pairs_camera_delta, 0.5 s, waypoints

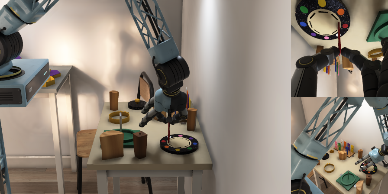R 89 85 1395, 2 60 80, -99 -10 10, 1, tips 0 -12 175, 30 99 175, 0 12 178, -30 99 175. Camera 1462, -1 -94 -34

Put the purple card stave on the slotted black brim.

position x=-1 y=-20 z=-8 grip=+14 thumb thumb_x=+0 thumb_y=-9 thumb_z=+0 index index_x=+0 index_y=+22 index_z=-15 middle middle_x=+0 middle_y=+7 middle_z=+0 ring ring_x=+0 ring_y=+22 ring_z=-15
